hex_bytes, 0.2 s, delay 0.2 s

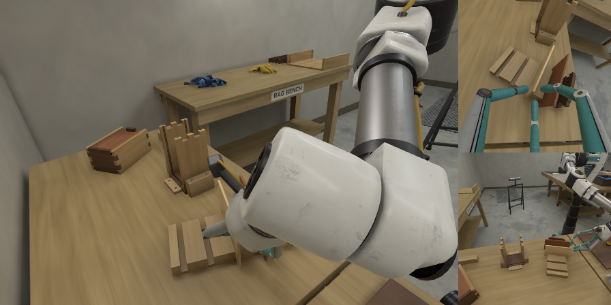R -1 344 336, -16 77 62, 97 0 25, 28, tips 0 -20 199, 17 10 200, -17 10 200. Base. Camera 1266, -3 49 87, 100 6 0

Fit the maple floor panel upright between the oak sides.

79D7FF908800800800D79800800800800800800800800800800800800
